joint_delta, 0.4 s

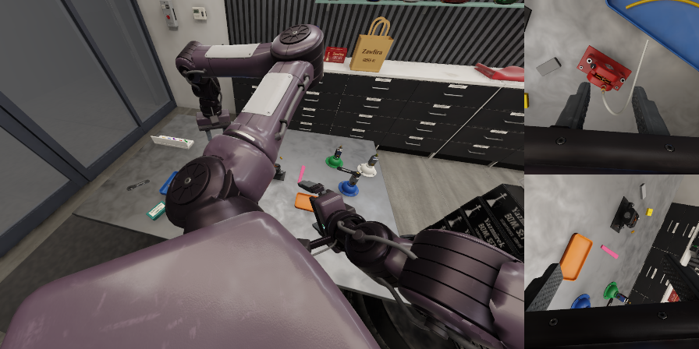R joints 123 -1 -110 120 -18 -15 -152, 285 246 216, 12 76 -64, -12 65 75, 110. L joints -66 147 -97 100 80 18 -145, 133 647 171, 0 0 -100, -99 16 0, 45. Torso joints 745. Base. Head 68 49. Camera 84 76 603, 25 61 -75, 93 -38 0

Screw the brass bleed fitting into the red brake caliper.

done
